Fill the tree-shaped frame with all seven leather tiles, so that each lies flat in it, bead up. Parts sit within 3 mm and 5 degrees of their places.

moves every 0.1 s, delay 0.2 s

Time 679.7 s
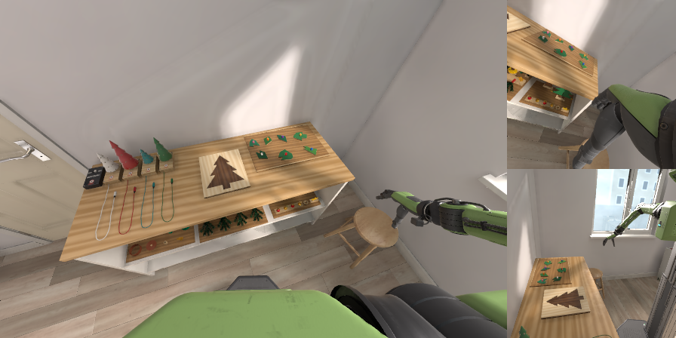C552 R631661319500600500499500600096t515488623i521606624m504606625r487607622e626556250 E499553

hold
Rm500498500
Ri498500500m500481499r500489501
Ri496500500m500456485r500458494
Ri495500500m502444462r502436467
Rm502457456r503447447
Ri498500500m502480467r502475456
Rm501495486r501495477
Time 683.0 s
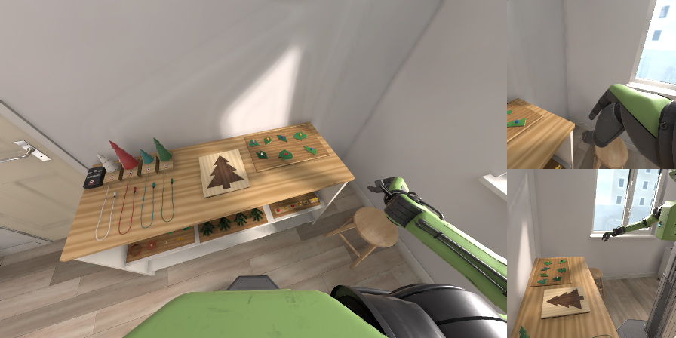C552 R617642338494583555590480539014t515526624i515567625m506543574r490540567e619589232 E499553

R500485506501518503500
R501482507500517504500
R503480507500517504500
R505478505499518504500
R506476504498518504500
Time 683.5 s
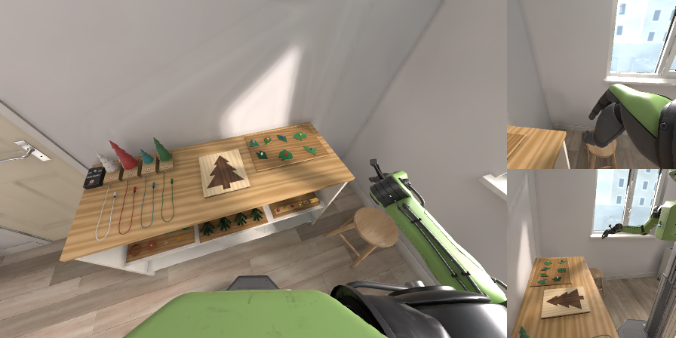C552 R617634341507582557599486508014t515526624i515567625m506543574r490540567e610606239 E499553

R505477502498515504500
R503481501498511503500
R502488499499507502500
hold
R501499499
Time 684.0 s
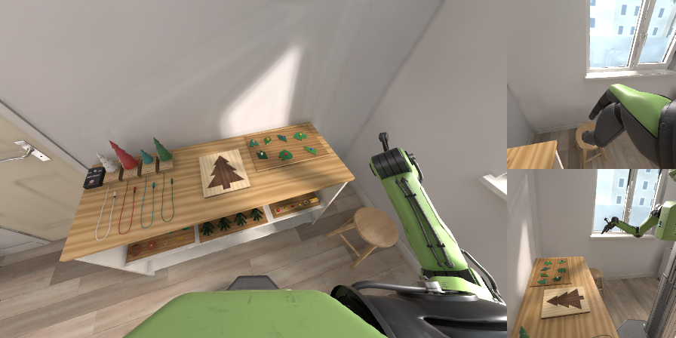C552 R619623343515584552598493482014t515526624i515567625m506543574r490540567e604611254 E499553

hold
hold
B502500504
B506500514
B511500528
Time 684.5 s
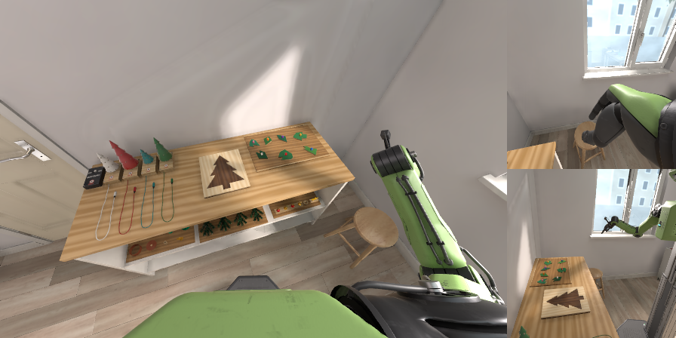C552 R620623343516584552598494480014t515526624i515567625m506543574r490540567e604611255 E499553

R498500503 B516501541
B521501553
B526501561
B529502568
R499500501 B530502574
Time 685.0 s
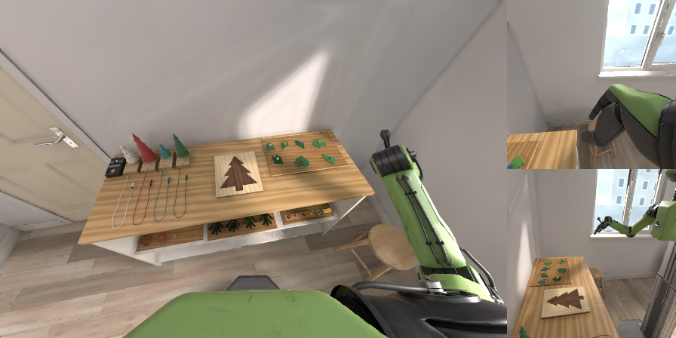C552 R619622343515584552598494481014t515526624i515567625m506543574r490540567e604611252 E499553

R498500501500500500500 B530502575
B530502573
B529502570
B527502564
B523501555
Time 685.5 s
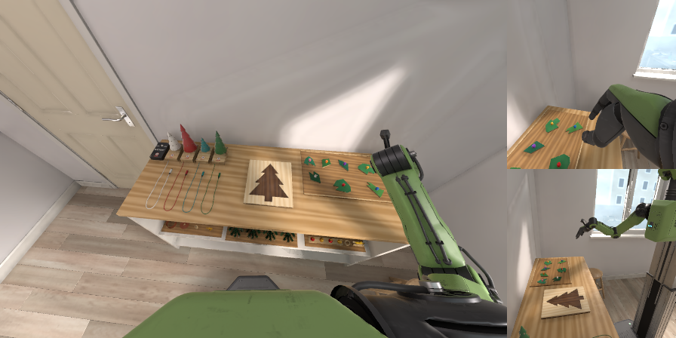C552 R619623343515584552598494481014t515526624i515567625m506543574r490540567e604611251 E499553

R500499499 B518501544
B513501533
R501499497 B508501520
hold
R501500497
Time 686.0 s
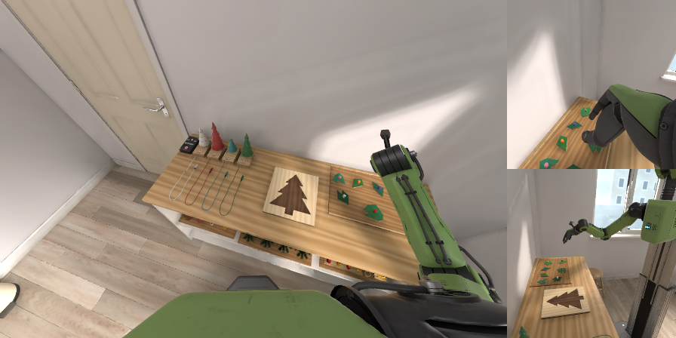C552 R619622343516584551598494481014t515526624i515567625m506543574r490540567e604611254 E499553

hold
R500499499500500500500
hold
hold
hold
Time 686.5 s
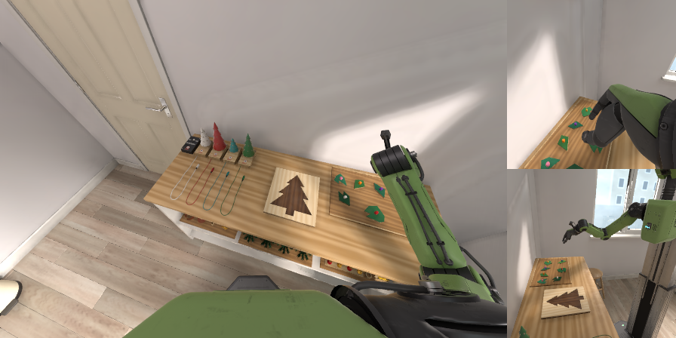C552 R620622343516584552598494480014t515526624i515567625m506543574r490540567e603611256 E499553

hold
B500500500
R500501500
R499505500e500505500
R499509500e500510500
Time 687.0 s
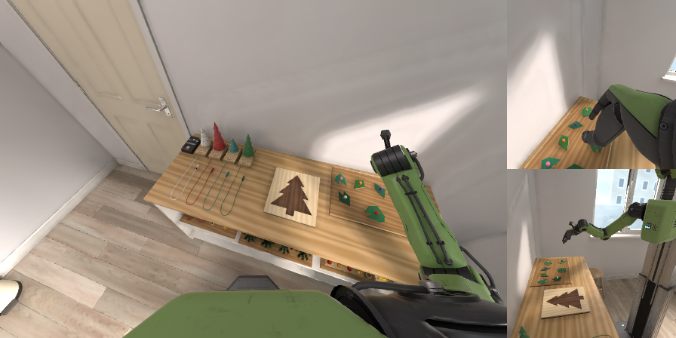C552 R620622343516584551598494480014t515526624i515567625m506543574r490540567e603611256 E499553

R500513500e500514501
R500517500e500518501
R500521500e500521500
R500524500e500522499
R500526501e499523498
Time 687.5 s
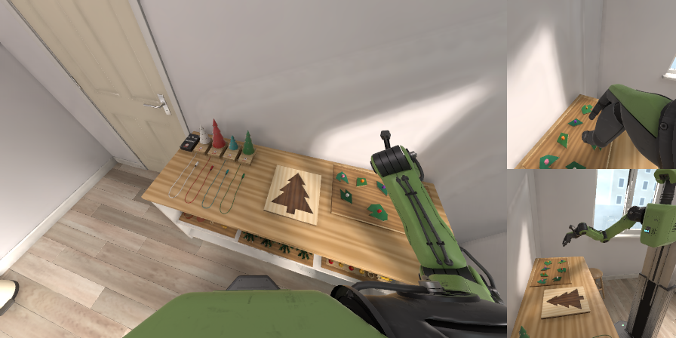C552 R620623342516584551598494480014t515526624i515567625m506543574r490540567e604610255 E499553

R499525500e499523499
R499524500e500523500
R499522500e500522500
R500523500e500522500
R500522501e500522500
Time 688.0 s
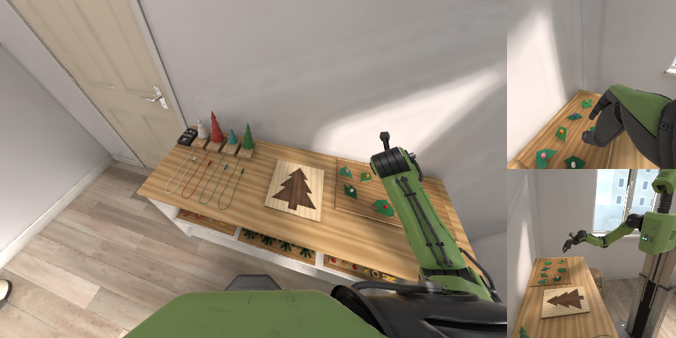C552 R620624342515584552598494481014t515526624i515567625m506543574r490540567e603610255 E499553

R500523501e500522500
R499522500e500522500
R499523500e500522500
R499522500e500522500
R499522500e500522500
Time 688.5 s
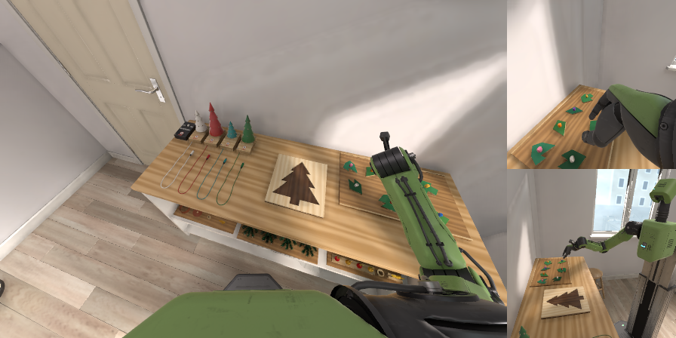C552 R620624342515584552598494481014t515526624i515567625m506543574r490540567e603610255 E499553

R499522500e500522500
R500523500e500522500
R500522500e500522500
R500523500e500522500
R499523501e500522500
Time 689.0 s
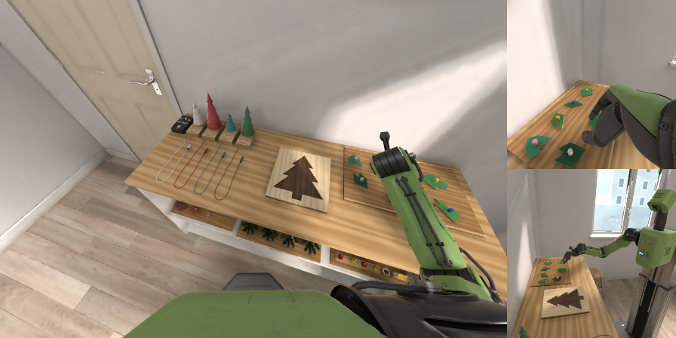C552 R620624342516584552598494480014t515526624i515567625m506543574r490540567e603610255 E499553

R499523501e499523500
R500522500e500522500
R500522500e500522500
R499522500e500522500
R499522500e500522500
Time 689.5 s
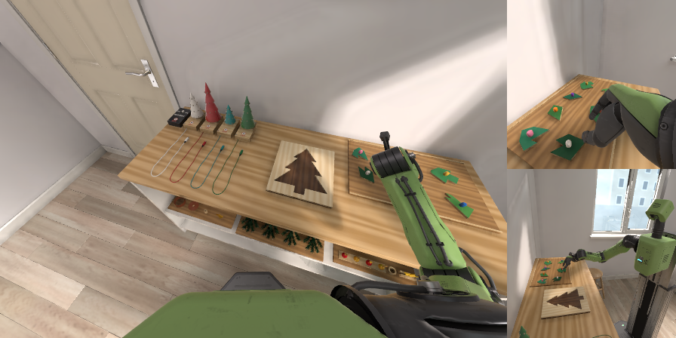C552 R620624342516584551598494480014t515526624i515567625m506543574r490540567e603610255 E499553

R500520500e500521501
R500517500e500520502
R500512500e500515502
R500507500e500509501
R500503500e500504500
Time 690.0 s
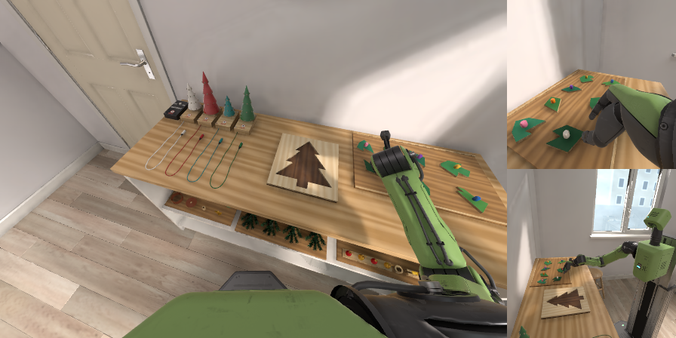C552 R620623342516584551598494480014t515526624i515567625m506543574r490540567e603610255 E499553

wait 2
E499500
E485498
E457494
E423489
E393484
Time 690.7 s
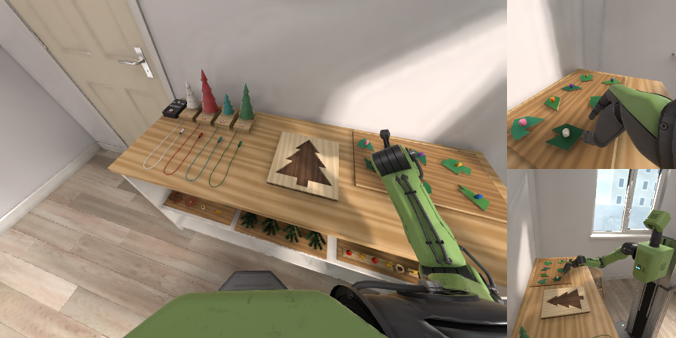C552 R618622344515584552598494482014t515526624i515567625m506543574r490540567e603611257 E498553

E376482
E374482
E388484
E418488
E453493
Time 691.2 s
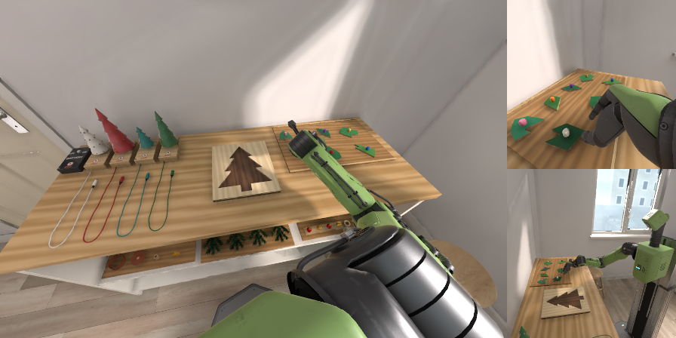C548 R545624388487584552594494534014t515526624i515567625m506543574r490540567e577612306 E468548

hold
hold
hold
hold
hold
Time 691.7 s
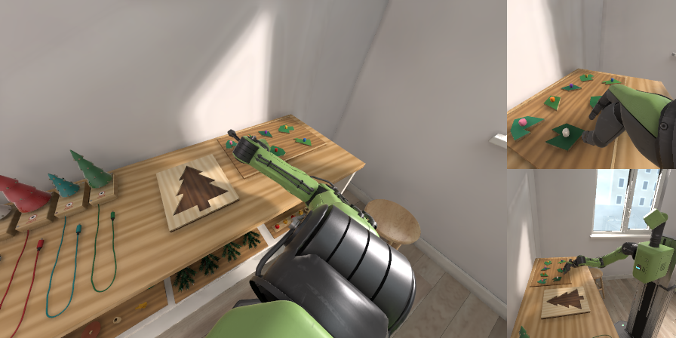C545 R500625395473584546580494559014t515526624i515567625m506543574r490540567e553613324 E452546

hold
R495503505499499501500
R489507510498497502500
R483511516498495502500
R480513519498494502500
R483514516498495502500
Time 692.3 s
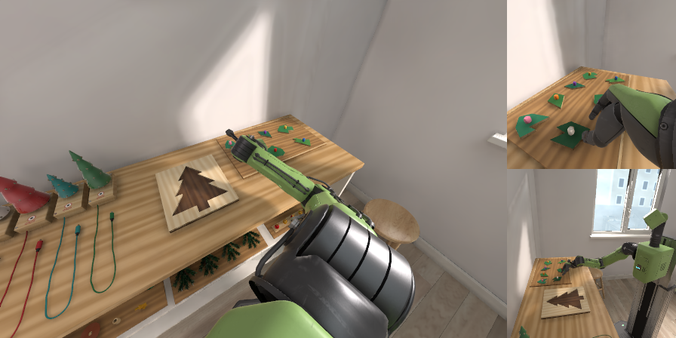C545 R496627398470585544579496562014t515526624i515567625m506543574r490540567e550614324 E451546

R489513511499496502500
R495511507
R500510504500499501500
R501508503
R501505502
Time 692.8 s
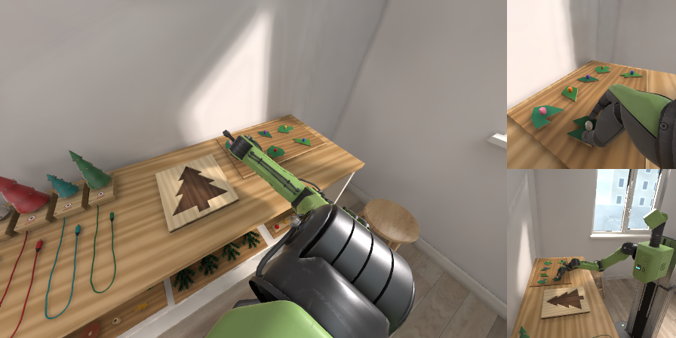C545 R490633404464585539574500567014t515526624i515567625m506543574r490540567e543617324 E451546

hold
hold
Rt500505500i500496500
Rt500506500i500495500
Rt500506500i500495500
Rt500505500i500495500
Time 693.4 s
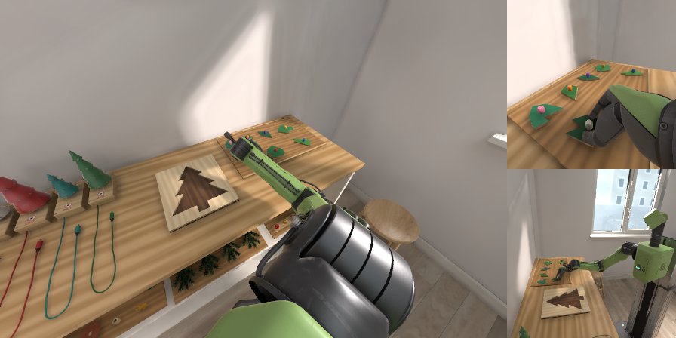C545 R490635405464585539574500567013t515527624i515567626m506543574r490540567e544617324 E451546

Rt500504500i500495500
Rt500504500i501494500
Rt500502499i500497499
Rt500507497i501492497m500500498r500500498
Rt501513495i502488495m500500497r500500497
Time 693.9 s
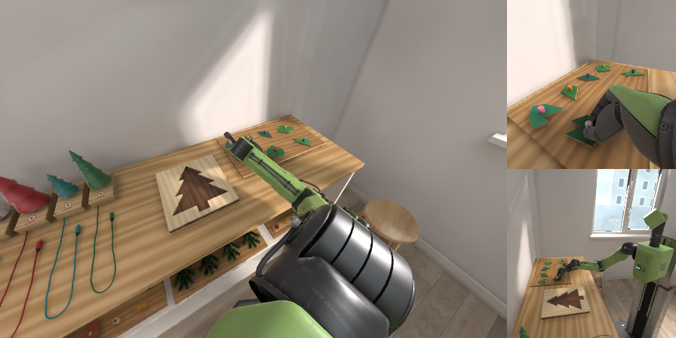C545 R490635405464585539574500567004t515533625i515561626m506543574r490540567e544617324 E451546

Rt501515495i502487495
Rm500500497r500500497
Rt502514496m500500497r500500497
Rm500500497
Rm500500497r500500497
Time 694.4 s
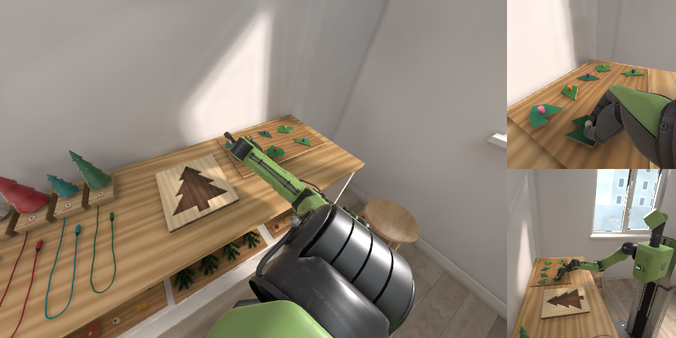C545 R490635405464585539574500567002t515534624i516559625m506544571r490540563e544617324 E451546

hold
Rm500500497r500501497
R500497500
R500492500m500500497r500501498
R500486500501500499500
R500481499502500499500m500500497r500501498
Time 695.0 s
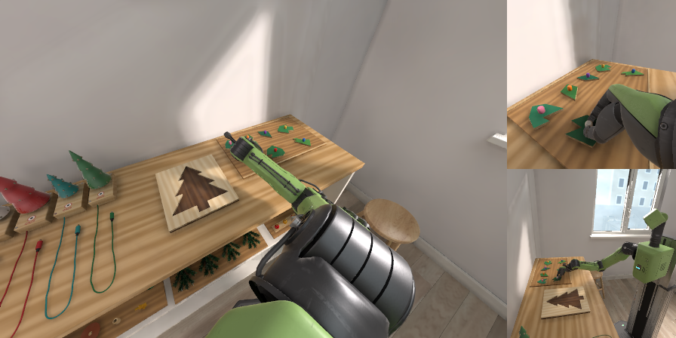C545 R490635405464585539574500567002t515535624i516559625m506544566r490541558e543617324 E451546

R501479497506497500500
R502480495510493500500
R503487494512490500500m500501499r500501499
R504492494512489501500
R505496496512488501500
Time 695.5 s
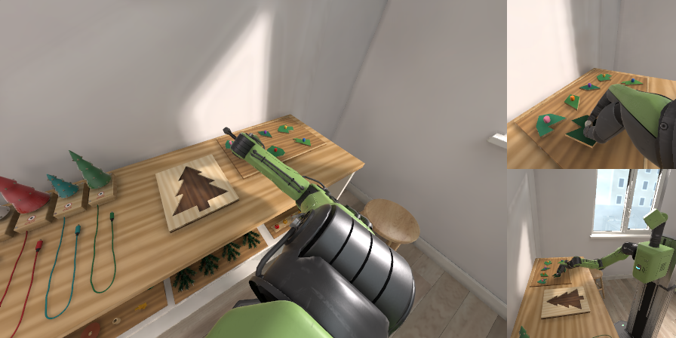C545 R490625404463581545571493570002t515535624i516559625m506544563r490542556e548614325 E451546

R506498497511486501500
R507499499509485502500
R507500502507485502500
R506501504504484501500
R503502506501483500500
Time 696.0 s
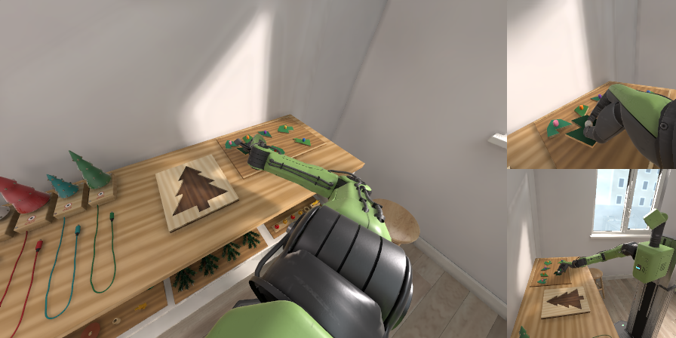C545 R493622403450570551553478582002t515535624i516559625m506545562r490543555e570600324 E451546

R501502507498483499500
R499502509496483499500
R497500510494484498500
R497499510493484497500
R497499509493484497500
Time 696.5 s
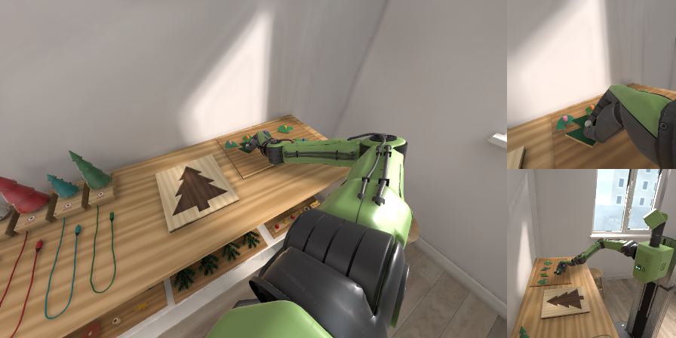C545 R494623406436570533525478594002t515535624i516559625m506545562r490543555e578570331 E451546

R499499508492485498500
R503499506492486498500
R506500503492486498500
R510502500491485498500
R513502497490486498500
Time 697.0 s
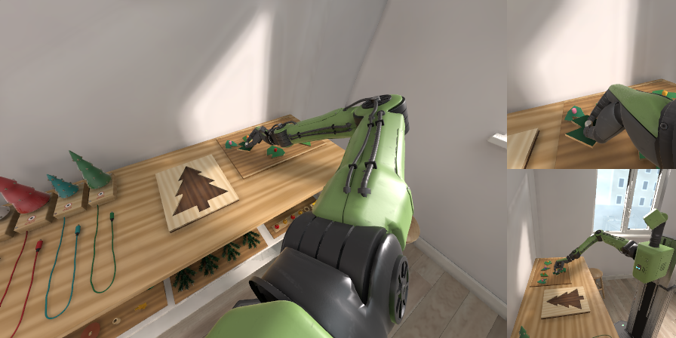C545 R494623409434575504497491600002t515535624i516559625m506545562r490543555e570552338 E451546

R513502495492489499500
R510501495494492500500
R506501496
hold
hold
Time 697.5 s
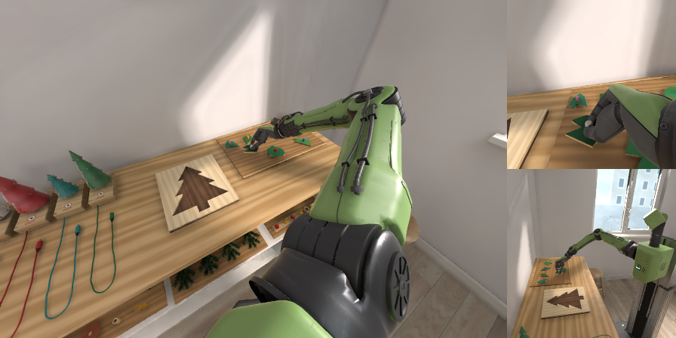C545 R500624407437575479475506596002t515535624i516559625m506545562r490543555e567549340 E451546

hold
B500500503
B500500512
B500500525
R498499500 B499500538
B499500549
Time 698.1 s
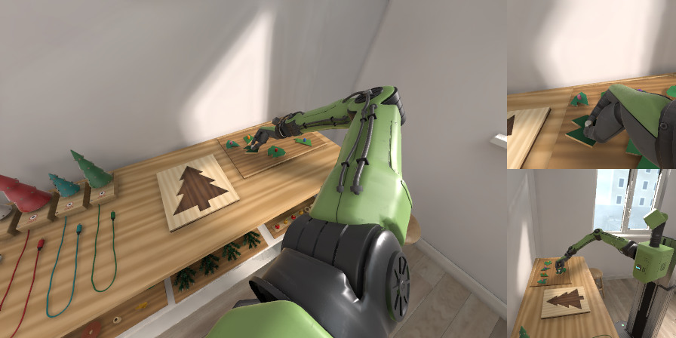C545 R500624406437575477474507596002t515535624i516559625m506545562r490543555e567549340 E451546

R498499499 B499500559
B499500567
B499500572
B499500575
R499499499 B499500577
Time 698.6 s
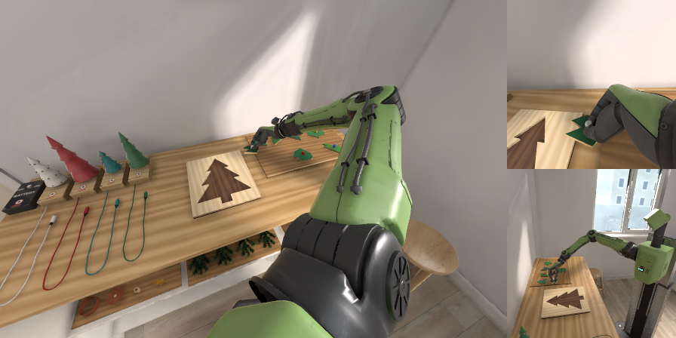C545 R500624406437575477474507596002t515535624i516559625m506545562r490543555e567549340 E451546

R499499499500499500500 B499500576
B499500572
R501500500500500500500 B499500567
B499500559
B500500549
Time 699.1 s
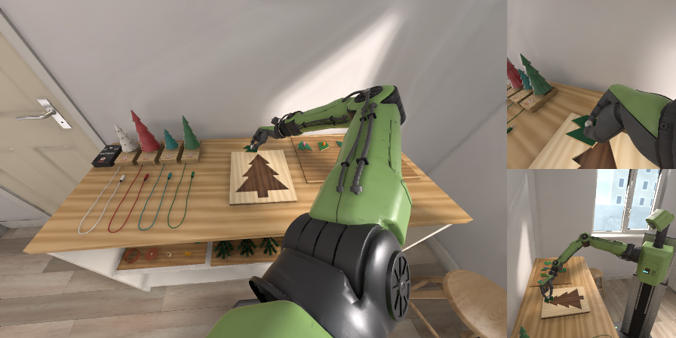C545 R500624406438575477473507596002t515535624i516559625m506545562r490543555e567549340 E451546

B500500537
R501500500 B500500525
B499500512
R502500500 B495500503
R502500500 B484500500
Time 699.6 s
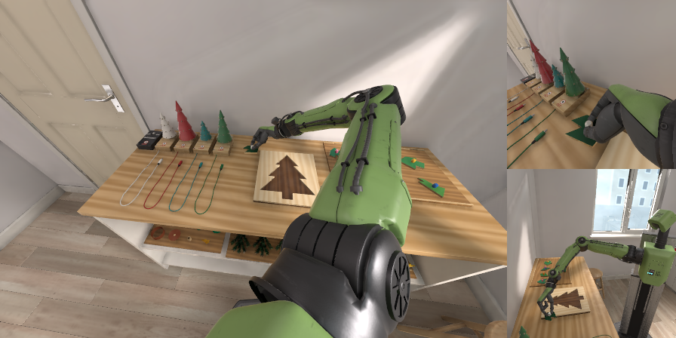C545 R500624406438575477473507596002t515535624i516559625m506545562r490543555e567549340 E451546

B469500502
B455500504
B446500505
B442500506
B441499507
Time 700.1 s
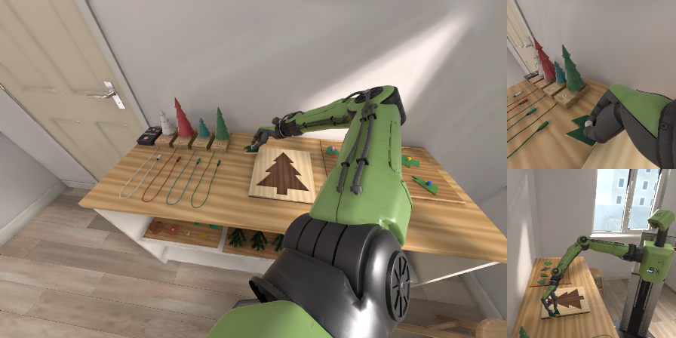C546 R501624406438575477473507596002t515535624i516559625m506545562r490543555e568549339 E451546

B445499506
B453500503
B465500501
B478500502
hold
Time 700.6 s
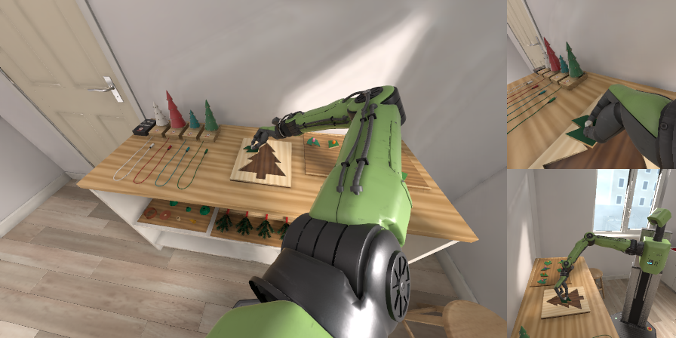C545 R500624407438575477473507596002t515535624i516559625m506545562r490543555e567549340 E451546

hold
hold
hold
hold
R500501500499502500500
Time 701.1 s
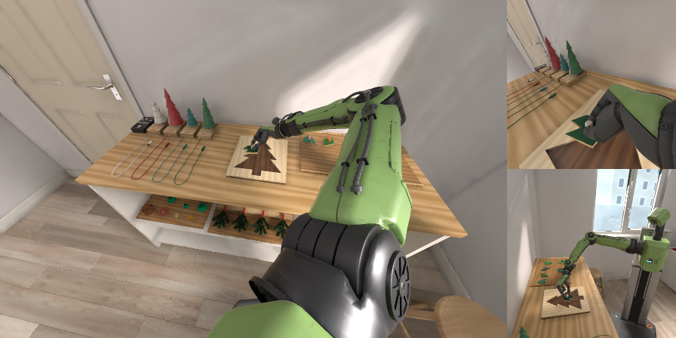C545 R501624406438575477473507596002t515535624i516559625m506545562r490543555e568549339 E451546

R499504501499504500500
R499506501498506500500
R501506501498507501500
R501507501498508500500
R500508500500507499500
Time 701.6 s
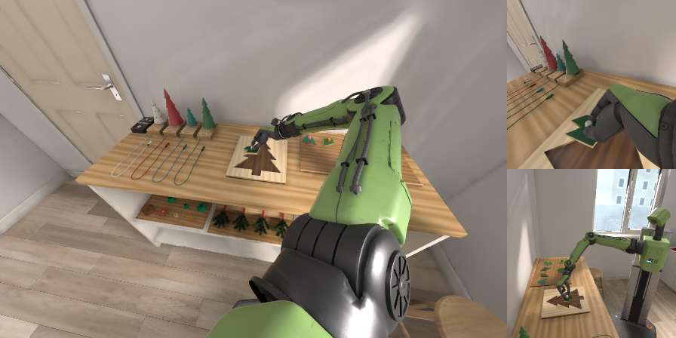C545 R500626407436574479478509597002t515535624i516559625m506545562r490543555e567549340 E451546

R498508500503504497500
R497507498505502496500
R498505498505501496500
R499504498504500497500
R500503499503500498500
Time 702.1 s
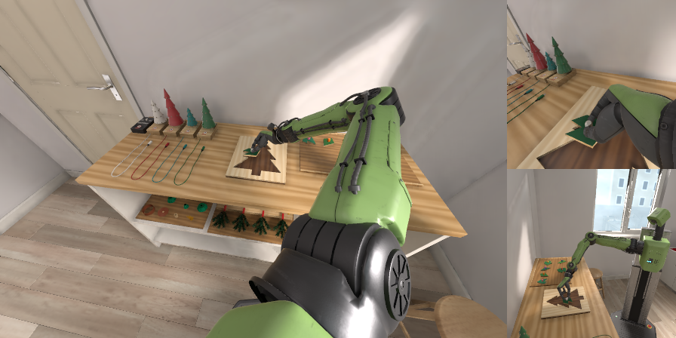C545 R500630407437577487488507599002t515535624i516559625m506545562r490543555e567550340 E451546

hold
R500500500501500499500
R499500500
hold
hold
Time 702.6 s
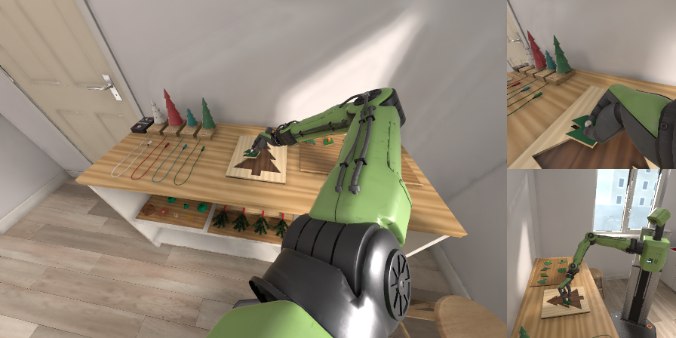C545 R500631407440579491489503599002t515535624i516559625m506545562r490543555e567550340 E451546

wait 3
R501500500499500501500
R502500499498500502500
R502501499
R501501499500500500500
R499502499502500498500
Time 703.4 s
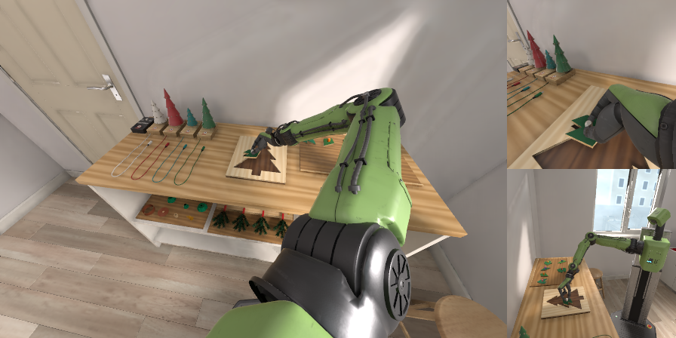C545 R500631407439579490489504599002t515535624i516559625m506545562r490543555e568550340 E451546

R498503499503500497500
R499503499503500496500
R499504499503500495500
R498504499502500495500
R498504499501500495500
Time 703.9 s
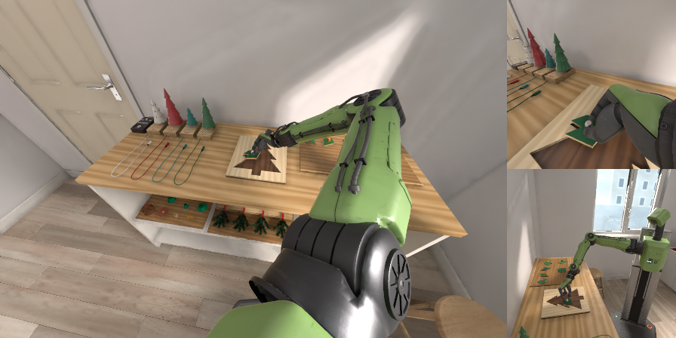C545 R500633406442581493489501599002t515535624i516559625m506545562r490543555e567550340 E451546

R498504500500500495500
R498504500499500495500
R498503500
R499501500500500499500
hold
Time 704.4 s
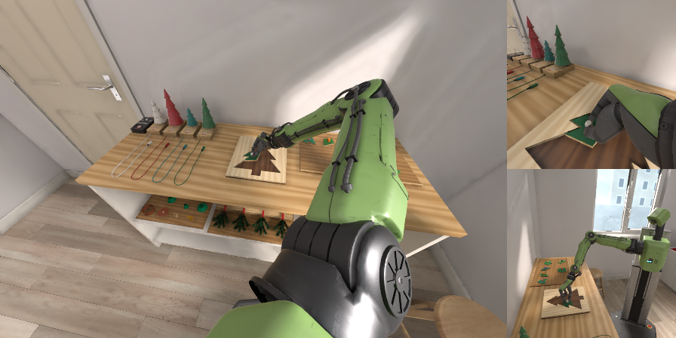C545 R500635406450586494489501599002t515535624i516559625m506545562r490543555e562546342 E451546

hold
hold
hold
R499500500500500499500
R498500501
R498500501500500499500
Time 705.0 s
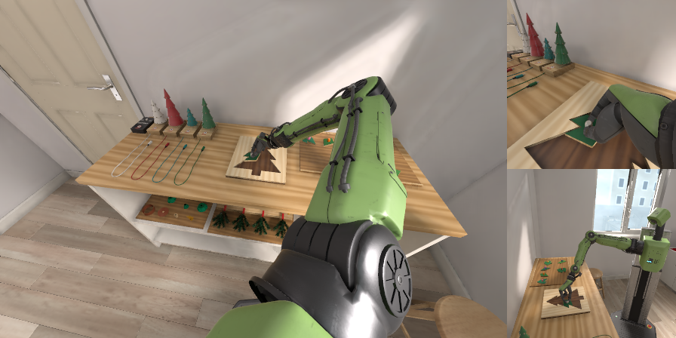C545 R499636406451587494489501599002t515535624i516559625m506545562r490543555e561546343 E451546

R498499500t502510497i502491497
R498499500t501503499i501497499
Rt500499500i500501500
R500499500500499500500t499498500i499502500
Rt500497500i499503500
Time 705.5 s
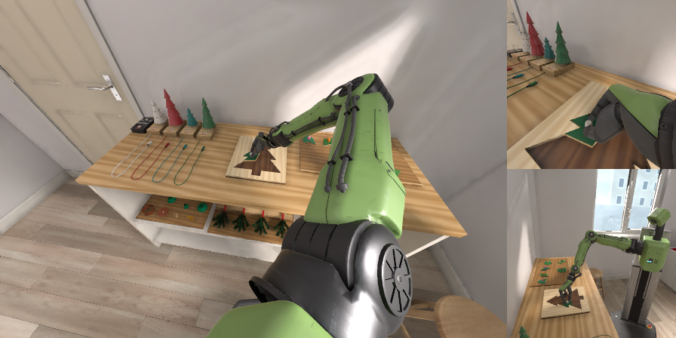C545 R499635406452587494489501599003t516534624i516560625m506545562r490543555e559545343 E451546

R500497500500499502500t500496500i500504500
R500494500499498503500t500494500i500505500m500499505r500498504
R502491502499496504500i500504500m500499504r500499505
R505488504499493505500m500499508r500499505
R514487509497490503500t500498500m500500504r500499506
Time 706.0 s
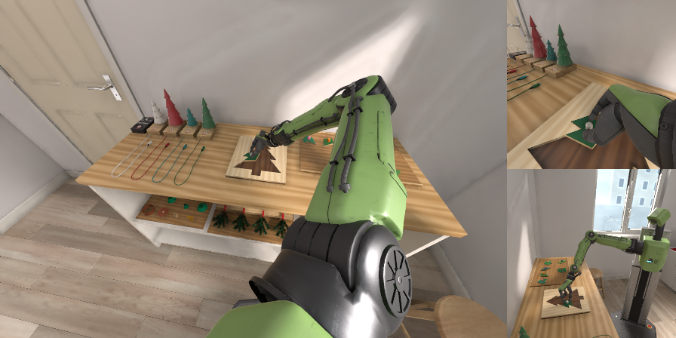C545 R499634407449586492486502599011t515528624i516566625m506544565r490542557e561545343 E451546

R523485512496488501500i500501500r500499505
R522486510496490500500m500500502r500499505
R516489505497493500500m500500502
R508494502m500500502
Rm500500502
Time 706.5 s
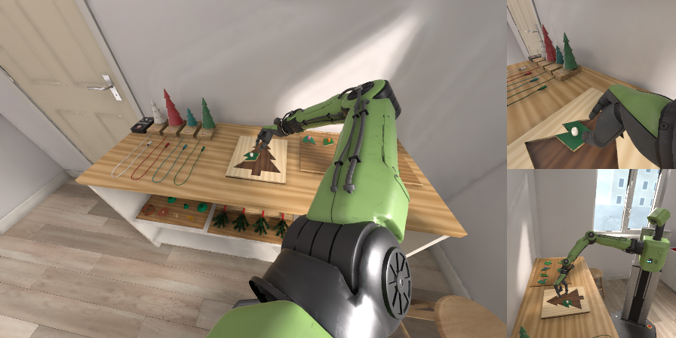C545 R507626411449583478469506595015t515526624i515568625m507543570r490540565e564547341 E451546

Rm500500502
Rm500500502
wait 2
R510500503
R522501508501501500500
R536503511501503500500
